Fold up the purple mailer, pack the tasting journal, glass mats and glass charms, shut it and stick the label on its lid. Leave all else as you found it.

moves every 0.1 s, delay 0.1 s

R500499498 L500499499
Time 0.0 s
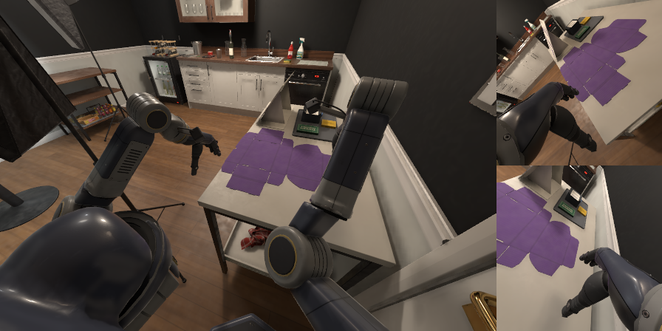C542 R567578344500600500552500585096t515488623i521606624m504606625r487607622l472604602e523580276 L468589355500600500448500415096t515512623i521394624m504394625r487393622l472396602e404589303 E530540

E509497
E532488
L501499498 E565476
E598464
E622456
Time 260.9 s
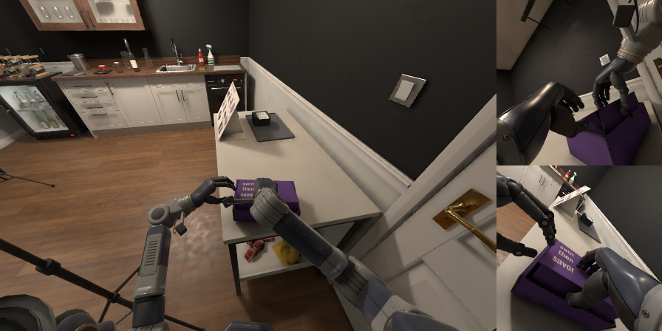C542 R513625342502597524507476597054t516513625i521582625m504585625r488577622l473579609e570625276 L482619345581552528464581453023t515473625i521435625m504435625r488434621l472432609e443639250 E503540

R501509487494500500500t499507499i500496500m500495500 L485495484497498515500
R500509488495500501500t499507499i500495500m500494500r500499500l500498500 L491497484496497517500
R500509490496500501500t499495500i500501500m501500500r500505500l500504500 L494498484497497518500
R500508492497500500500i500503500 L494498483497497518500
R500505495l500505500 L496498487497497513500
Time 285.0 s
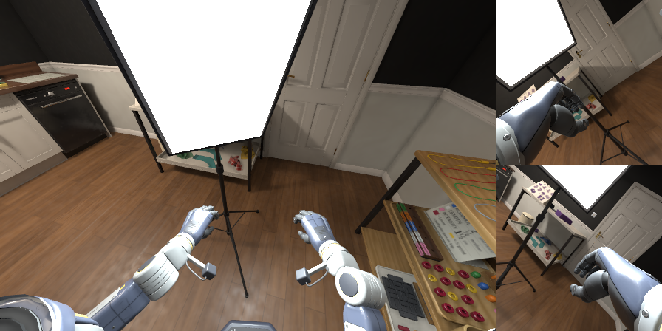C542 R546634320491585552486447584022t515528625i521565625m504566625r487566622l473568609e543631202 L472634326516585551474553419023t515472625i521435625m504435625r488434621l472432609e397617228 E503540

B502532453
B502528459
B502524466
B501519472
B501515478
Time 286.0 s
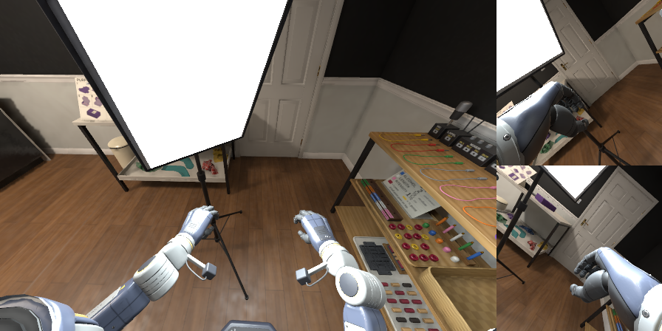C542 R546634320491585552486447584022t515528625i521565625m504566625r487566622l473568609e542631202 L471634326516585551474553419023t515472625i521435625m504435625r488434621l472432609e396617228 E503540

B500517501
B500524500
B500531500
B500537500
B500542500
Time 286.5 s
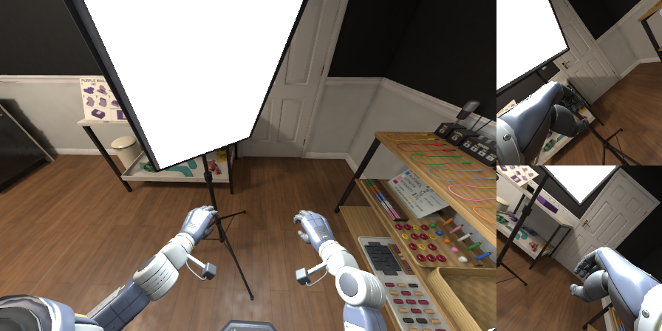C542 R546634320491585552486447584022t515528625i521565625m504566625r487566622l473568609e540631202 L471634326516585551474553419023t515472625i521435625m504435625r488434621l472432609e394617228 E503540

B500546500
B500551500
B500556500
B500560500
B500563500
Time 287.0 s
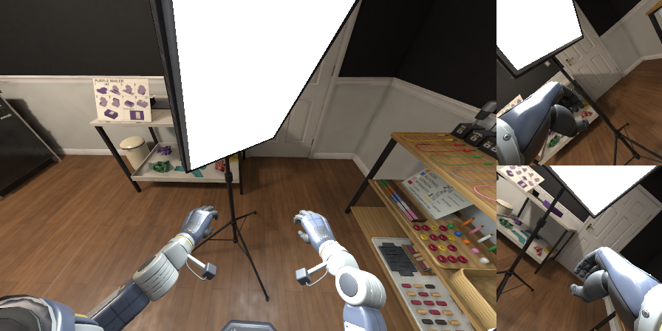C542 R546634320491585552486447584022t515528625i521565625m504566625r487566622l473568609e542631202 L471634326516585551474553419023t515472625i521435625m504435625r488434621l472432609e397617228 E503540

B500566500
B500568500
B500570500
B500571500
B500571500
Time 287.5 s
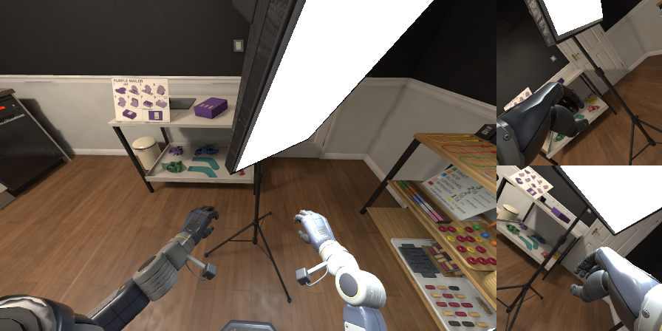C542 R546634320491585552486447584022t515528625i521565625m504566625r487566622l473568609e538631202 L471634326516585551474553419023t515472625i521435625m504435625r488434621l472432609e393617228 E503540

B500571500
B500571500
B500570500
B500568500
B500565500
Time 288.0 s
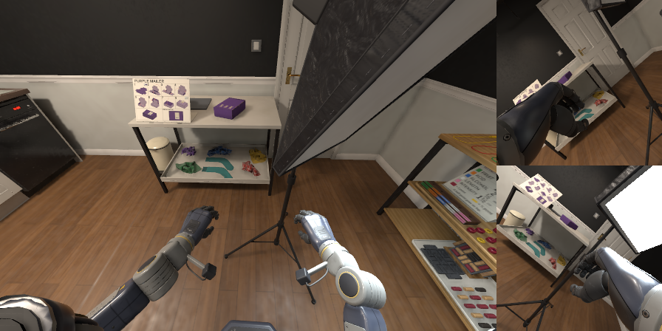C542 R546634320491585552486447584022t515528625i521565625m504566625r487566622l473568609e539631202 L471634326516585551474553419023t515472625i521435625m504435625r488434621l472432609e394617228 E503540

B500562500
B500558500
B500554500
B500550500
B500545500
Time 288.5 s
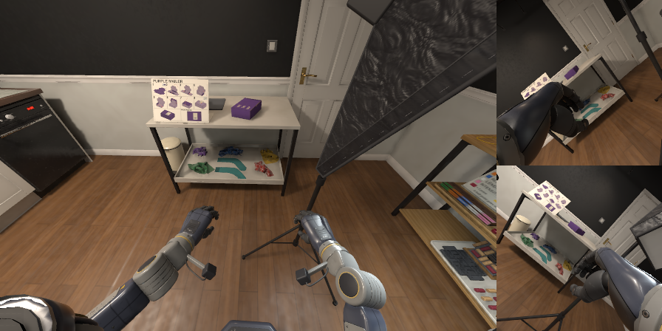C542 R546634320491585552486447584022t515528625i521565625m504566625r487566622l473568609e540631202 L472634326516585551474553419023t515472625i521435625m504435625r488434621l472432609e395617228 E503540

B500540500
B500534500
B500528500
B500522500
B500516500
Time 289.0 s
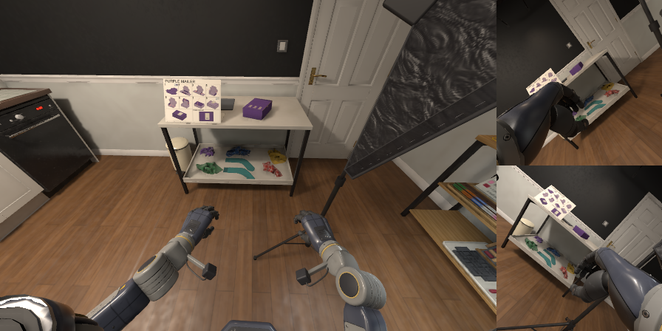C542 R547634320491585552486447584022t515528625i521565625m504566625r487566622l473568609e543631202 L472634326516585551474553419023t515472625i521435625m504435625r488434621l472432609e398617228 E503540

B500509500
B501503500
B504502501
B509506502
B515510504
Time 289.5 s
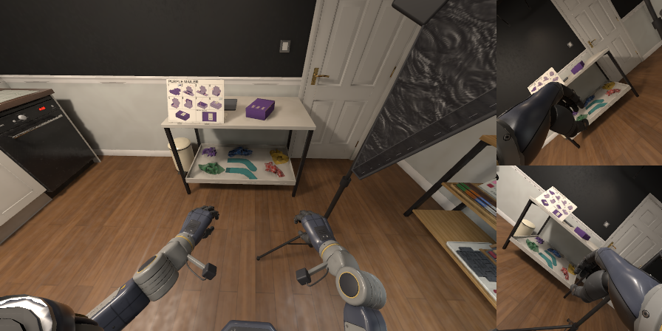C542 R546634321491585552486447584022t515528625i521565625m504566625r487566622l473568609e541631203 L471633326516585551474553420023t515472625i521435625m504435625r488434621l472432609e396617229 E503540

B522514505
B527518506
B532522507
B537525509
B542528510
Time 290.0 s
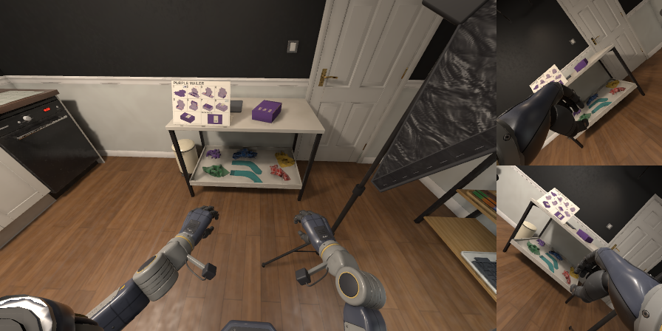C542 R546634321491585552486447584022t515528625i521565625m504566625r487566622l473568609e541631205 L471634326516585551474553420023t515472625i521435625m504435625r488434621l472432609e395617230 E503540

B545530511
B549532512
B552535512
B555537513
B557538514
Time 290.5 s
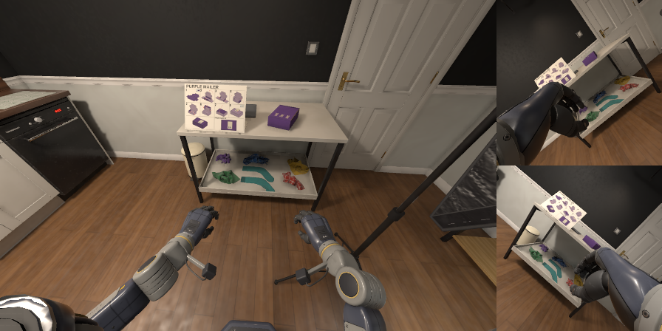C542 R546634320491585552486447584022t515528625i521565625m504566625r487566622l473568609e540631205 L471634326516585551474553419023t515472625i521435625m504435625r488434621l472432609e395617231 E503540

B559539514
B559540514
B559540514
B559540514
B559539514
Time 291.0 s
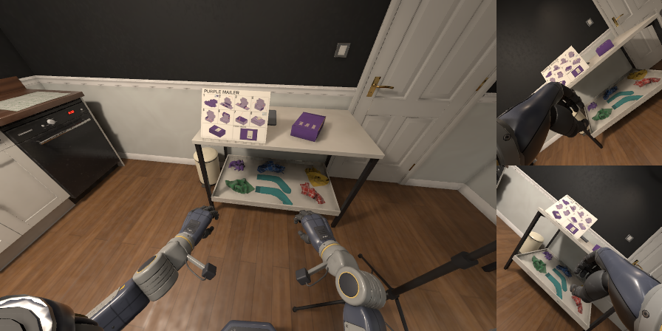C542 R546634320491585552486447584022t515528625i521565625m504566625r487566622l473568609e542631202 L471634326516585551474553419023t515472625i521435625m504435625r488434621l472432609e397617228 E503540

B557538514
B555537513
B553535512
B549533512
B545531511
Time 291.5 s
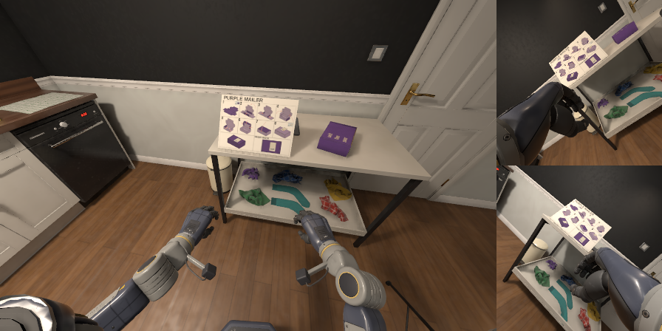C542 R546634320491585552486447584022t515528625i521565625m504566625r487566622l473568609e543631201 L471634325516585550474553419023t515472625i521435625m504435625r488434621l472432609e397617227 E503540

B542528510
B538524509
B532521508
B527518506
B522514505
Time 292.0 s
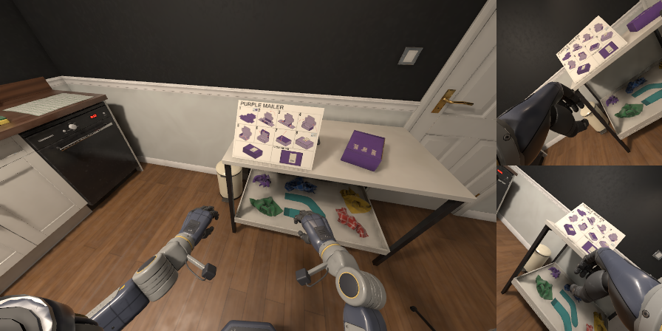C542 R546634320491585552486447584022t515528625i521565625m504566625r487566622l473568609e542631202 L471634325516585550474553419023t515472625i521435625m504435625r488434621l472432609e396617228 E503540

B516510504
B510507502
hold
hold
hold
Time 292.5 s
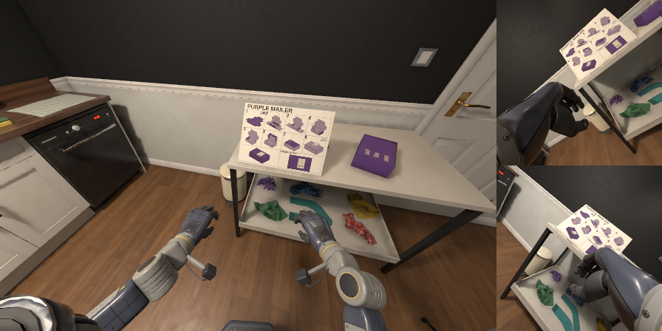C542 R546634320491585552486447584022t515528625i521565625m504566625r487566622l473568609e543631201 L472634325516585550474553419023t515472625i521435625m504435625r488434621l472432609e397617227 E503540

hold
hold
hold
hold
hold
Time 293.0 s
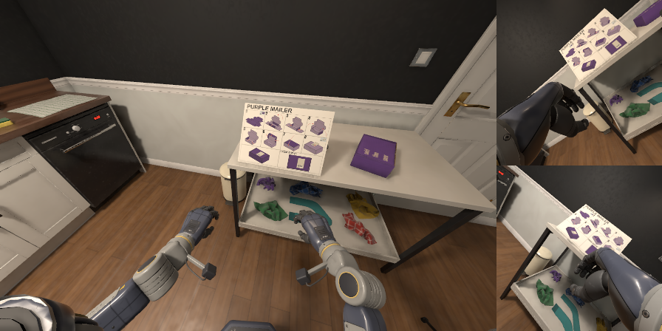C542 R546634320491585552486447584022t515528625i521565625m504566625r487566622l473568609e542631202 L471634326516585551474553419023t515472625i521435625m504435625r488434621l472432609e397617228 E503540

hold
R500495499e500496500 L500495499e500496500
R500487499e500488500 L500487499e500488500
R501480499e500482501 L501480499e500481501
R501476499e500480502 L501476499e499479502
R500476499e501480502 L500476500e499479502
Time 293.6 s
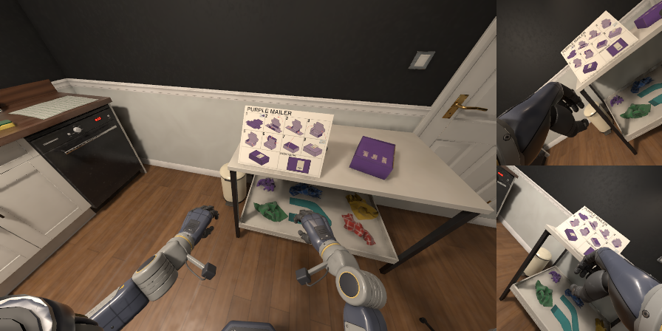C542 R546633320491585552486447584022t515528625i521565625m504566625r487566622l473568609e542632202 L472633325516585551474553419023t515472625i521435625m504435625r488434621l472432609e397617228 E503540

R500480500e500480500 L500479500e500480500
R500487500e499480498 L500487499e502482497
L500495499
hold
R501500499
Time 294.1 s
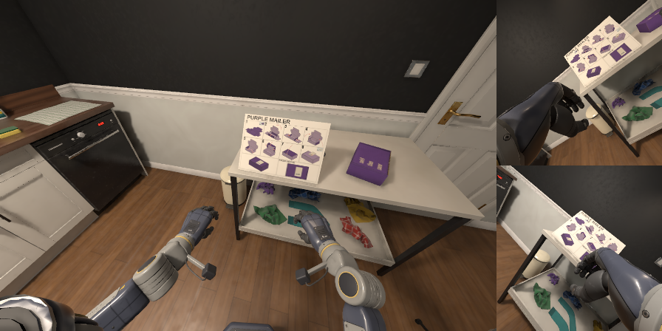C542 R546634320491585552486447584022t515528625i521565625m504566625r487566622l473568609e542631202 L471634326516585551474553419023t515472625i521435625m504435625r488434621l472432609e397617228 E503540

hold
L501499499
Ri500501500
Rt500493501i499510502m500493495r500497498l500499500
Rt500479502i497524502m501482480r501484488l502490497
Rt500467500i495533499m502481465r503473467l506474482
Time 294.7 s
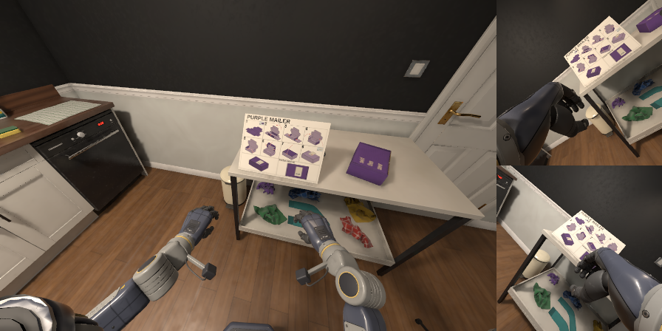C542 R546634320491585552486447584037t515515627i519583628m504551611r488554614l474561607e542631202 L471634326516585551474553419023t515472625i521435625m504435625r488434621l472432609e397617228 E503540

Rt500468497i495529496m502489461r503479455l507471463
Rm501495474r502492461l502484458
Rr500502479l500497471
Rm500499494r500502493
Rm500500496r500501497l500501496
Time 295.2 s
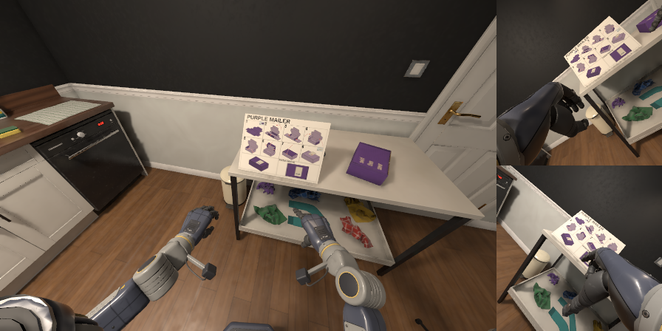C542 R546634320491585552486447584071t515488623i515605624m506543577r490540568l478539561e542631202 L471634326516585551474553419023t515472625i521435625m504435625r488434621l472432609e397617228 E503540

hold
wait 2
Lt500499500i500499500
Lt517494499i501485502m500493502r500499501
Lt541475490i503457496m500475505r499488502l498495501
Lt549456475i504441485m500443498r497457499l495484499
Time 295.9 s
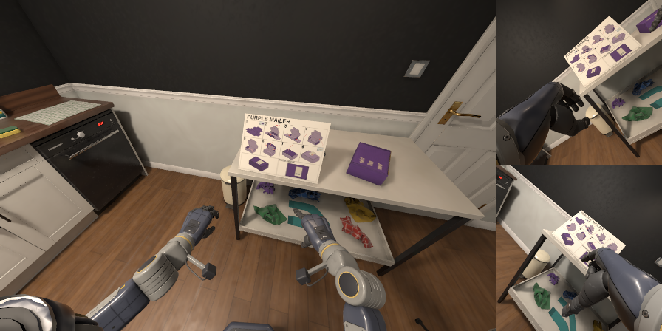C542 R546634320491585552486447584071t515488623i515605624m506543575r490541566l478539560e542631202 L471634326516585551474553419033t546458621i523405625m504417630r487426623l471429609e397617228 E503540

Lt532444461i504446475m500432484r495434484l490460488
Lt501447458i503465476m500443474r497445479l490458482
Lt488467474i501483485r498470482l493467480
Lt489486489i501492492m500488489r500490492l498484487
Lt493495498i500497497m501496495r499493493l499493493
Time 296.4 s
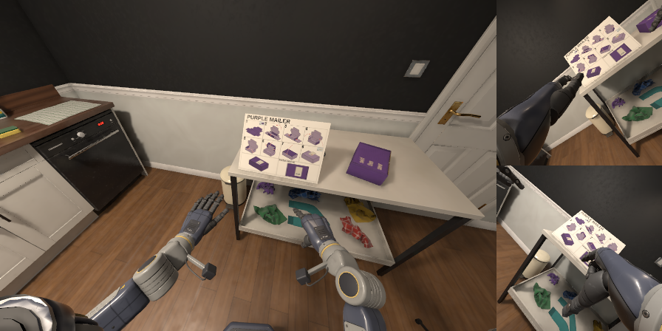C542 R546634320491585552486447584071t515488623i515605624m506543575r490541566l478539560e542631202 L471634326516585551474553419031t559399576i527358598m504349605r483361603l460380589e397617228 E503540

Lr500494494l500497496
Lm500499498
Lt499499499l500499499
Rt501503501i500497501 Lt501500499
R505496501501498500500t501513501i500486501 L503494507499503502500t501500499
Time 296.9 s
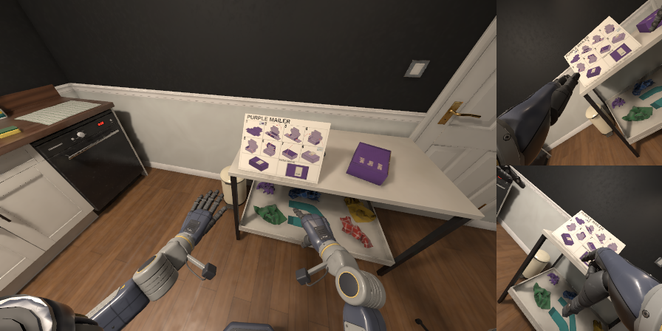C542 R546634320491585552485447584068t515490624i515603624m506543575r490541566l478539560e542631202 L471634326516585550473553419030t556396575i527356597m504347602r483355597l460377585e397617228 E503540

R511491503502494500500t501515501i500484499 L508484519497509504500t500500499
R515487506503492499500t500512498i500487495 L512477528496513505500t499500500
R518485508504491499500t499509493i500487484 L514473534495515506500
R520484508505490500500t500511486i501488485 L517469536495516506500e478440581
R521482508505489500500t500510485i501490489 L519466535496517506500
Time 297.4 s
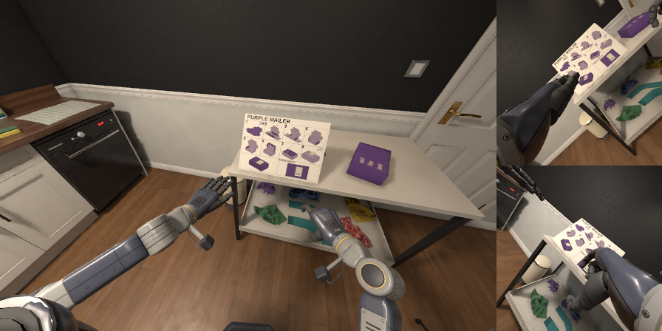C542 R555626324483581556472442576033t516512614i516577609m506543575r490541566l478539560e546636214 L479620342518591538447541426030t555396574i527356597m504347602r483355597l460377585e387600264 E503540

R522482507505489499500t501511489i501491497 L518467531496517506500
R522482507505489499500i500500499 L515472519495517505500
R521482507505489499500t501506497i501496498m500500498r500500499l501500499 L512478504495517505500
R520482507505489499500t500502499i500497500m500500499r500499500l501500500 L509485486495517506500
R520482508505489500500t500502500 L507491472495517506500
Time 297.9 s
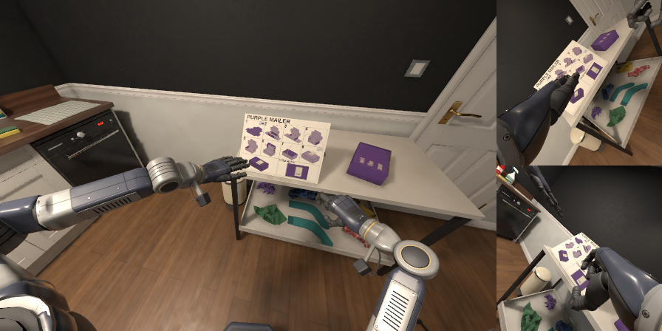C542 R566616328472576559456436562020t516522606i517570607m506543573r490540566l479539559e553640236 L486609345516596523421527444030t555396574i527356597m504347602r483355597l460377585e387564283 E503540

R520482508505489500500i500499501m500500501 L506495463494517506500
R521482508505489499500t500502500i500497499 L506497458494517506500
R521483508505489499500t501509497i502491496m500500498r500501498l500500498 L506498457494517507500
R521483508505490499500t500501500i500498500m500501500r500501500l499500500 L505498457494517507500
R521482508505490499500t500499501i499503502m500500501l500500501 L506498456494517507500e502496503
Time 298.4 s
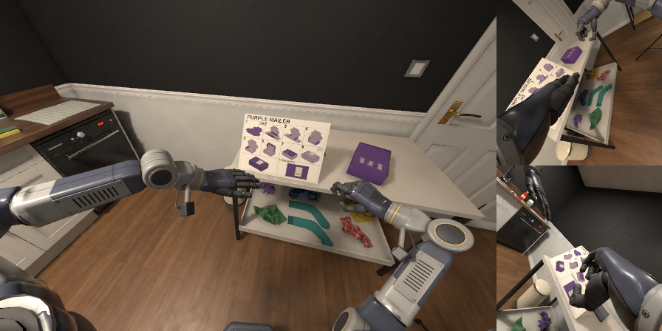C542 R577607333461571559443431545012t517527605i518565606m506544573r490541566l478539559e566635255 L488607322509599510405512471030t555396574i527356597m504347602r483355597l460377585e386560282 E503540

R520482508504489499500i499506502l500500501 L506498456494517507500e503493505
R520482508505489499500 L506498457494517507500e507494509
R518483508505490499500i500501500 L505498460494515506500e507495509
R512490505 L503499475496509504500
R503496501501498500500 L501499491
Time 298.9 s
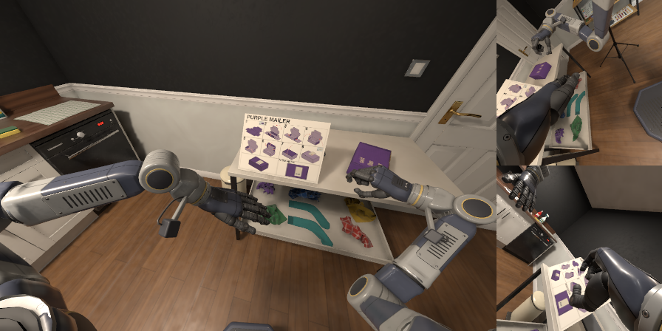C542 R585599337453567557437429531017t516525607i517570608m506543575r490541566l479539560e578627268 L490606304500600500400500495030t555396574i527356597m504347602r483355597l460377585e388556285 E503540

L499499498
hold
hold
hold
L500500500
L500499500
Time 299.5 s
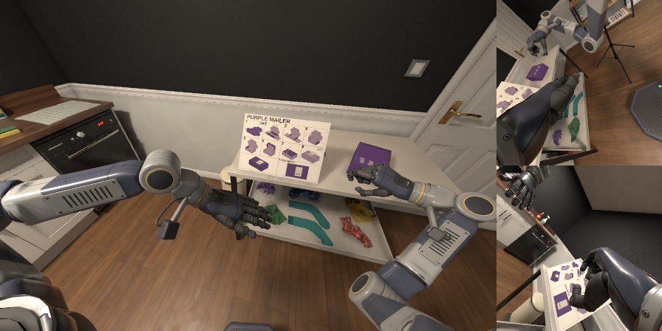C542 R585599337453567557436429530017t516525607i517570608m506543575r490541566l479539560e578627268 L490606304500600500400500494030t555396574i527356597m504347602r483355597l460377585e389556285 E503540

L500499500
hold
hold
hold
B505496502
B515490505
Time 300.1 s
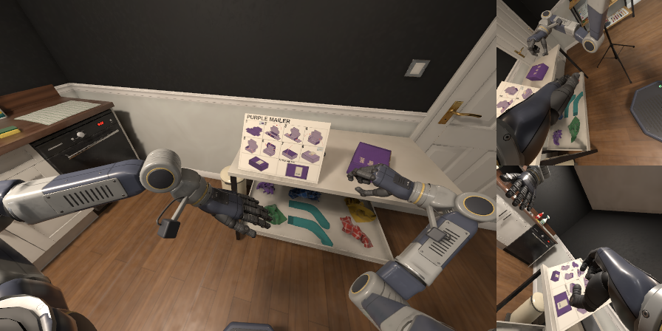C542 R585599337453567557436429530017t516525607i517570608m506543575r490541566l479539560e578627269 L490606304500600500400500494030t555396574i527356597m504347602r483355597l460377585e389556286 E503540

B525484508
R504503503499500500500 B534478510
R503502502 B543472512
B549468514
R501500500 B552466516
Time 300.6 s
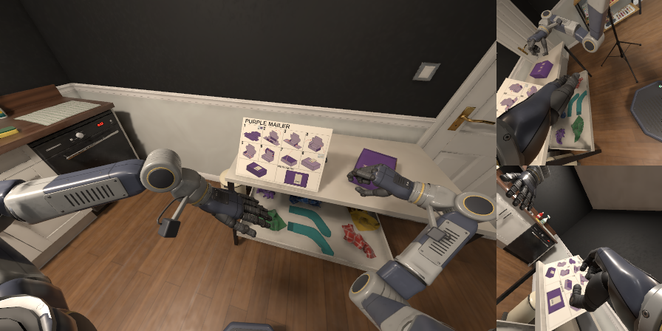C542 R585599337453567557436429531017t516525607i517570608m506543575r490541566l479539560e578627268 L490606305500600500400500494030t555396574i527356597m504347602r483355597l460377585e389557286 E503540

B553466517
B553466516
B550468515
B545471514
B539475512
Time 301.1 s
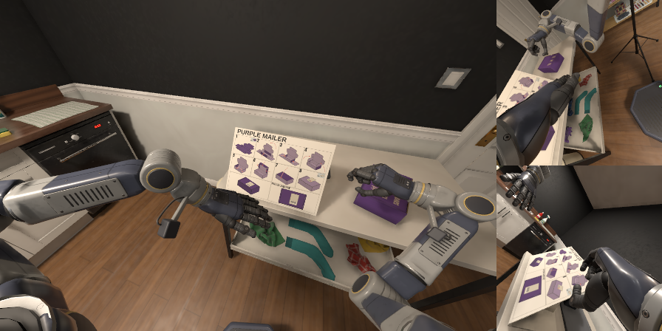C542 R585599337453567557436429531017t516525607i517570608m506543575r490541566l479539560e579627270 L490606304500600500400500494030t555396574i527356597m504347602r483355597l460377585e389556286 E503540

B531480509
B521486506
B511493504
B505494502
B507487503
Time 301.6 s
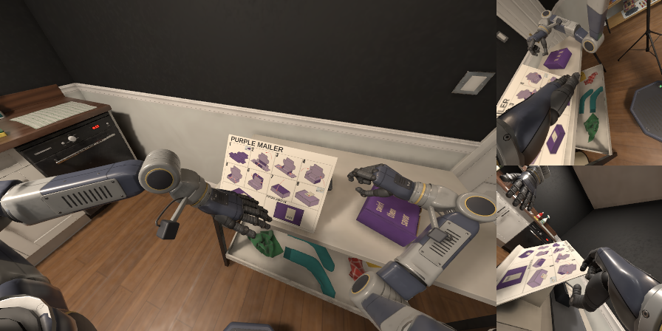C542 R585599336453567557436429531017t516525607i517570608m506543575r490541566l479539560e578627267 L489606303500600500400500494030t555396574i527356597m504347602r483355597l460377585e388556284 E503540

B515475507
B523463510
B528455511
B531451512
L500500498500501500500 B531451513
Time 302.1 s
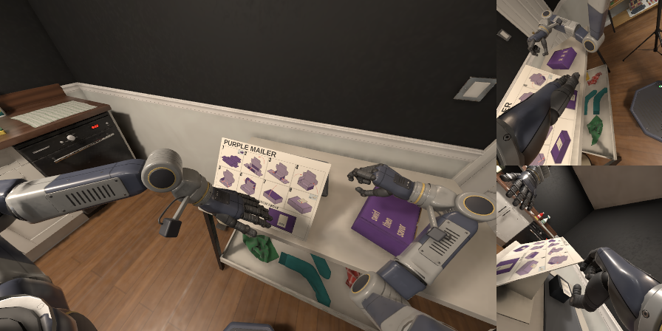C542 R585599337453567557436429531017t516525607i517570608m506543575r490541566l479539560e578626268 L490606304500600500400500494030t555396574i527356597m504347602r483355597l460377585e388556286 E503540

L497499496 B528454513
B523462510
B517472507
B510484504
hold
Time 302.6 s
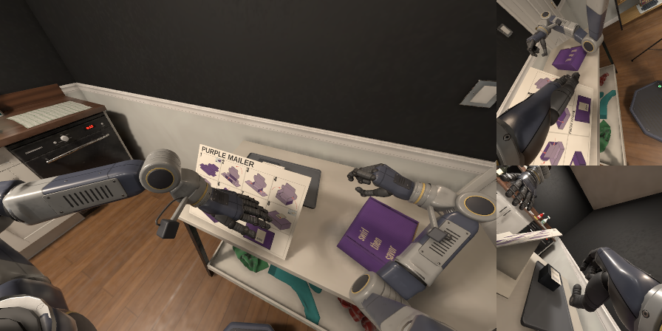C542 R584599336453567557436429531017t516525607i517570608m506543575r490541566l479539560e576627267 L489606303500600500400500495030t555396574i527356597m504347602r483355597l460377585e387557284 E503540

hold
hold
hold
hold
hold
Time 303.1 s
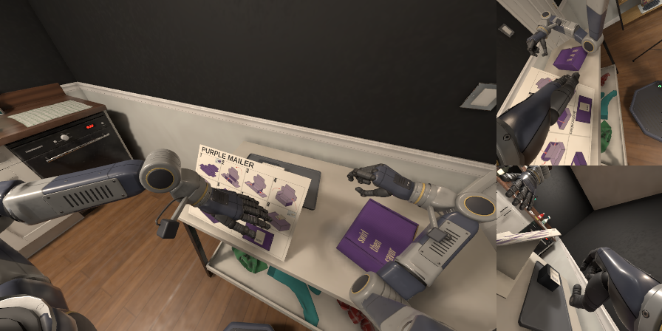C542 R585599337453567557436429531017t516525607i517570608m506543575r490541566l479539560e579627268 L490606304500600500400500495030t555396574i527356597m504347602r483355597l460377585e389557286 E503540

hold
hold
hold
hold
R487509516
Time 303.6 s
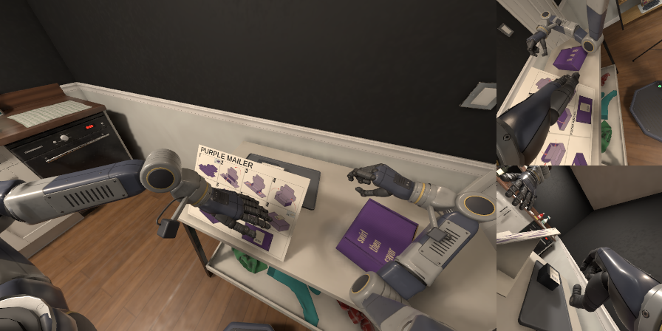C542 R585599337453567557436429531017t516525607i517570608m506543575r490541566l479539560e578627268 L490606304500600500400500495030t555396574i527356597m504347602r483355597l460377585e389557286 E503540

R473518532
R467521538
R467520538
R467521537
R468521537501500500500
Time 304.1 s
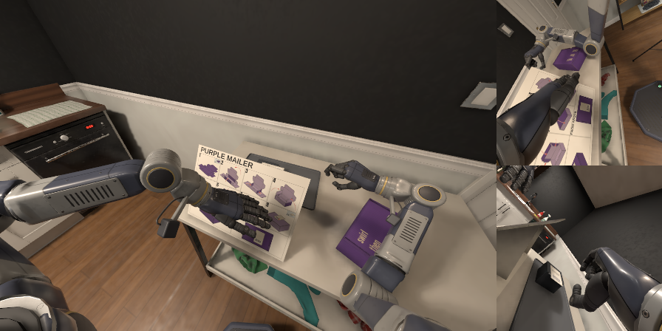C542 R569610357453568556436429531017t516525607i517570608m506543575r490541566l479539560e571628270 L490606304500600500400500495030t555396574i527356597m504347602r483355597l460377585e389557285 E503540

R469521537
R468520538
R468520538
R470519535
R482511521
